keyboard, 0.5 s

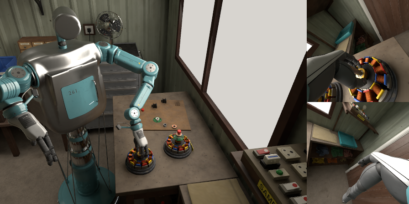R -344 523 514, 0 100 0, 79 0 -62, 96, tips 15 -12 123, 21 106 124, 4 106 125. L -48 881 862, 0 100 1, -60 -1 80, 33, tips 16 -22 124, 24 -70 125, 6 -71 125. Base. Camera 960, 1 54 84, 100 -2 0

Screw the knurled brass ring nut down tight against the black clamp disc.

L> s1 q63 z3 thumb 1 2 -1 index 0 -1 0
